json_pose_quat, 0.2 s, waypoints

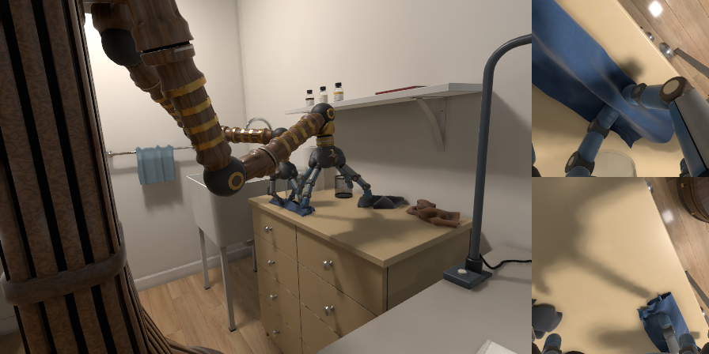R 633 -102 240, 2 -8 -100, -24 97 -8, 195, tips 0 -136 159, 138 0 162, 0 138 162, -138 0 162. L 627 179 168, 0 -1 -100, -100 1 0, 13, tips 0 17 177, 132 0 167, 0 -15 176, -140 0 161. Base. Camera 0 -781 494, 48 86 -18, 86 -50 -7
{"right": {"position": [0.633, -0.102, 0.240], "rotation": [0.004, -0.121, 0.992, -0.042], "gripper": 0.195, "thumb": [0.000, -0.136, 0.159], "index": [0.138, 0.000, 0.162], "middle": [0.000, 0.138, 0.162], "ring": [-0.138, 0.000, 0.162]}, "left": {"position": [0.627, 0.179, 0.168], "rotation": [0.003, 0.705, -0.709, 0.002], "gripper": 0.013, "thumb": [0.000, 0.017, 0.177], "index": [0.132, 0.000, 0.167], "middle": [0.000, -0.015, 0.176], "ring": [-0.140, 0.000, 0.161]}, "base": [0.000, 0.000, 0.000]}

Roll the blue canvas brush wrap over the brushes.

{"right": {"thumb": [0.000, -0.137, 0.159], "index": [0.139, 0.000, 0.161], "middle": [0.000, 0.139, 0.161]}, "left": {"position": [0.627, 0.179, 0.167], "thumb": [0.000, 0.018, 0.176], "index": [0.135, 0.000, 0.164], "middle": [0.000, -0.015, 0.175]}, "base": [0.001, 0.000, 0.000]}
